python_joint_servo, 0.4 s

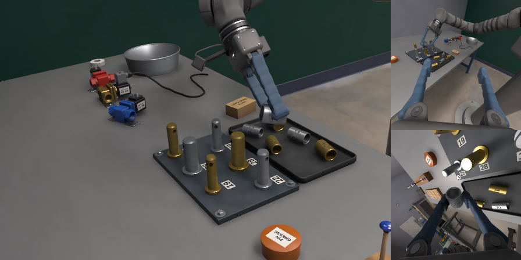R joints 49 46 -42 88 -117 80 49, 642 -222 128, 32 58 -74, -61 -47 -64, 35. L joints 13 37 -5 121 -98 90 -76, 412 108 243, 3 -97 -24, -100 -3 1, 124. Camera 1342 37 481, -75 -48 -45, -50 86 -8
right.servo_j([0.847, 0.807, -0.739, 1.538, -2.048, 1.397, 0.856])
right.gripper.move(0.035)
left.servo_j([0.229, 0.644, -0.090, 2.117, -1.708, 1.569, -1.321])
left.gripper.move(0.124)

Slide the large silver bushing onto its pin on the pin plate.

right.servo_j([0.849, 0.827, -0.705, 1.454, -1.948, 1.358, 0.390])
right.gripper.move(0.000)
